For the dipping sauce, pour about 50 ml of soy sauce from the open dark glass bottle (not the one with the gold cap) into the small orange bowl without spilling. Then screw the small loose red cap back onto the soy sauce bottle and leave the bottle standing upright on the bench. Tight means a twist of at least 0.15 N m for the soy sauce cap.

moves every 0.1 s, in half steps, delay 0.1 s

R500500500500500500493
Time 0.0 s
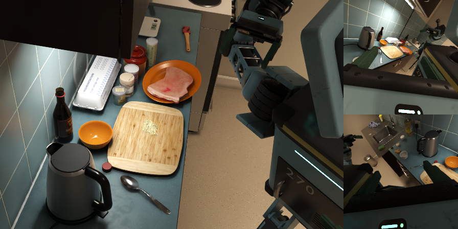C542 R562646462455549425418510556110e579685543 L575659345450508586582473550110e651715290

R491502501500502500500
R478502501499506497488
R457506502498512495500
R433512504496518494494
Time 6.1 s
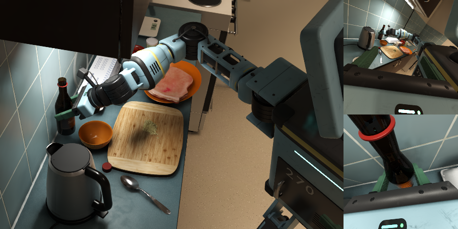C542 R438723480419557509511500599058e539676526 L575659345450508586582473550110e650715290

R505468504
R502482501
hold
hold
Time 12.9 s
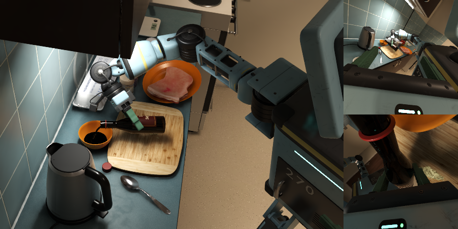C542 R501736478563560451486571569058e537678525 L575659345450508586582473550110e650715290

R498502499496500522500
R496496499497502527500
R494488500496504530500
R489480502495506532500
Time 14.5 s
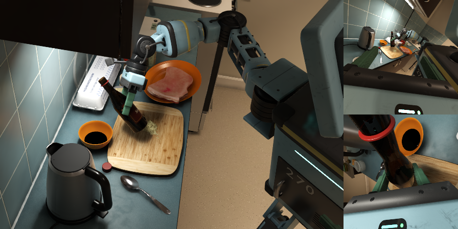C542 R485723484476581447473546584058e570670541 L575659345450508586582473550110e651715290

R477486517512528521500
R474486519512526521500
R474488519514526522500
R478488520514528520500
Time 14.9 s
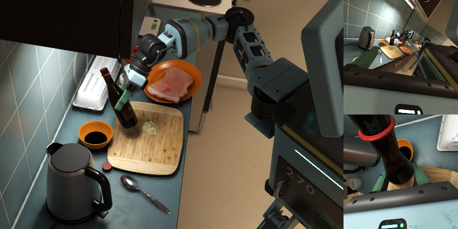C542 R480720487455579460482536591058e575667542 L575659345450508586582473550110e651715290

R478488520514528520500e501484496
R478490520517526519500e496498499
R478492520517526519500e490508499
R478492520517528519500e484514498
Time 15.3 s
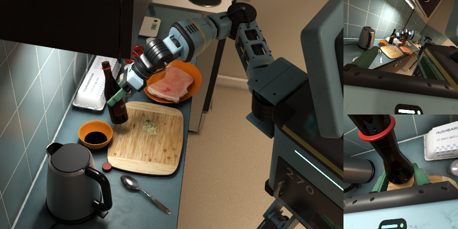C542 R474718492435573482498522597058e575663542 L575659345450508586582472550110e651715290

R480494521519528517500e475518498
R480496521520526516500
R482498521521526514500
R485510518518522510500
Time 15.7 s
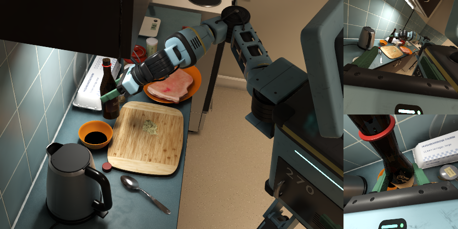C542 R469717496424565506516509598058e570666541 L575659345450508586582473550110e651715290

R489520513514518509500
R493536508509512505500
R497546503503506503500
R499548502
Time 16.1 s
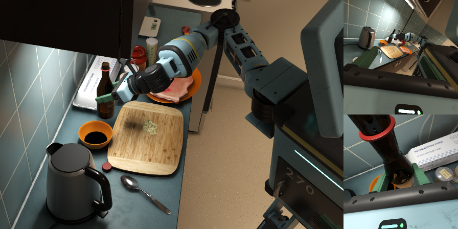C542 R467722499422558523528501596058e563669539 L575659345450508586582473550110e651715290

R502544501502500501500
R502534501
R501524498
R500512500
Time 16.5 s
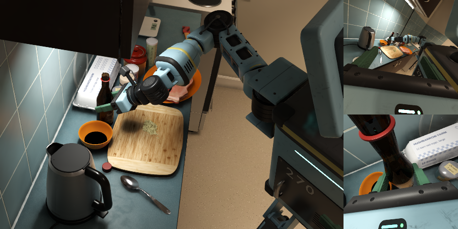C542 R467731500421557524529500596058e559670538 L575659345450508586582473550110e651715290

R502504501
R502504501
hold
hold
